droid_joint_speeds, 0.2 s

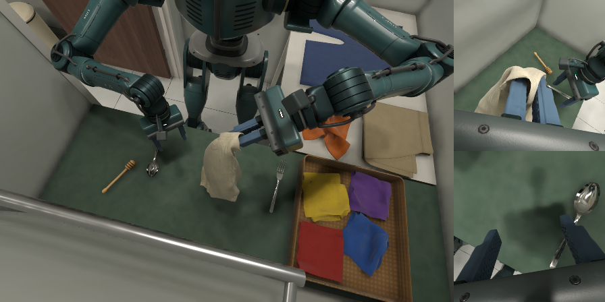R joints 51 38 -64 121 55 -93 31, 398 -104 905, 19 14 -97, 64 -77 2, 71. L joints 84 58 -69 115 107 -45 -14, 476 84 1166, 34 -81 -48, -92 -39 0, 8. Torso joints 421. Base. Camera 637 89 1530, -36 -2 -93, -17 99 5

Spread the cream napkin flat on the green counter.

[-0.14, 0.10, 0.06, 0.20, -0.19, 0.32, 0.02, 0.34, 0.23, 0.02, -0.21, 0.29, -0.93, 0.18, 1.22, 0.95, 0.000, 0.000, 0.000, 0.00]
